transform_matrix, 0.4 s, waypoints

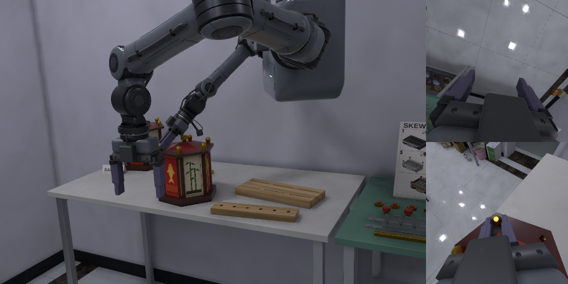R 453 -412 226, 66 23 -71, 32 -95 0, 22. L 440 330 297, 0 0 -100, 94 -34 0, 94. Base. Camera 282 1315 628, -2 -97 -23, -100 3 -5
right matrix: 0.675 0.324 0.662 0.453 0.228 -0.946 0.231 -0.412 0.701 -0.005 -0.713 0.226; gripper: 0.022
left matrix: 0.343 0.939 -0.001 0.440 0.939 -0.343 0.001 0.330 0.000 -0.001 -1.000 0.297; gripper: 0.094
base: 0.000 0.000 0.000

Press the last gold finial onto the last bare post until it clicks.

right matrix: 0.675 0.325 0.663 0.454 0.227 -0.946 0.232 -0.412 0.702 -0.006 -0.712 0.231; gripper: 0.032
left matrix: 0.343 0.939 -0.001 0.440 0.939 -0.343 0.001 0.329 0.000 -0.001 -1.000 0.297
